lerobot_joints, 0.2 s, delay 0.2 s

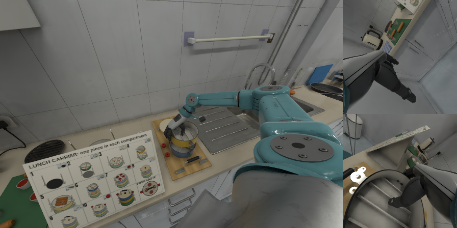R joints 68 76 -83 92 117 -52 -67, 423 -384 126, -1 -2 -100, 40 91 -3, 56, tips 16 10 125, 24 81 126, 7 81 125. L joints -36 33 59 102 78 -73 -67, 219 585 98, 7 18 -98, -91 42 1, 72, tips 15 12 123, 15 -105 124, 6 -43 74. Torso joints 375. Base. Head -43 38. Camera 110 -59 631, 58 -54 -61, -68 -73 0
{"right_j1.pos": 67.6, "right_j2.pos": 76.3, "right_j3.pos": -83.4, "right_j4.pos": 91.7, "right_j5.pos": 117.5, "right_j6.pos": -51.7, "right_j7.pos": -67.2, "right_grip.pos": 58, "right_thumb_x.pos": 15.5, "right_thumb_y.pos": 10.3, "right_thumb_z.pos": 124.5, "right_index_x.pos": 24.4, "right_index_y.pos": 81.0, "right_index_z.pos": 125.6, "right_middle_x.pos": 6.6, "right_middle_y.pos": 81.0, "right_middle_z.pos": 125.3, "left_j1.pos": -35.5, "left_j2.pos": 32.8, "left_j3.pos": 58.5, "left_j4.pos": 102.4, "left_j5.pos": 78.4, "left_j6.pos": -72.7, "left_j7.pos": -66.9, "left_grip.pos": 75, "left_thumb_x.pos": 15.2, "left_thumb_y.pos": 12.3, "left_thumb_z.pos": 123.0, "left_index_x.pos": 15.2, "left_index_y.pos": -105.4, "left_index_z.pos": 123.8, "left_middle_x.pos": 6.2, "left_middle_y.pos": -43.4, "left_middle_z.pos": 74.3, "t1.pos": 374.7, "forward.pos": 0.0, "left.pos": 0.0, "turn_left.pos": 0.0, "pan.pos": -43.1, "tilt.pos": 37.9}

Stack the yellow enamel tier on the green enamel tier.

{"right_j1.pos": 70.8, "right_j2.pos": 80.9, "right_j3.pos": -82.1, "right_j4.pos": 97.7, "right_j5.pos": 109.9, "right_j6.pos": -48.0, "right_j7.pos": -46.7, "right_grip.pos": 42, "right_thumb_x.pos": 17.5, "right_thumb_y.pos": 44.5, "right_thumb_z.pos": 117.3, "right_index_x.pos": 22.7, "right_index_y.pos": 64.0, "right_index_z.pos": 123.4, "right_middle_x.pos": 6.1, "right_middle_y.pos": 63.0, "right_middle_z.pos": 121.0, "left_j1.pos": -35.5, "left_j2.pos": 32.8, "left_j3.pos": 58.5, "left_j4.pos": 102.3, "left_j5.pos": 78.4, "left_j6.pos": -72.7, "left_j7.pos": -67.0, "left_grip.pos": 75, "left_thumb_x.pos": 15.3, "left_thumb_y.pos": 12.4, "left_thumb_z.pos": 123.1, "left_index_x.pos": 15.2, "left_index_y.pos": -105.5, "left_index_z.pos": 124.0, "left_middle_x.pos": 6.2, "left_middle_y.pos": -43.4, "left_middle_z.pos": 73.8, "t1.pos": 374.8, "forward.pos": 0.0, "left.pos": 0.2, "turn_left.pos": 0.0, "pan.pos": -43.1, "tilt.pos": 37.9}
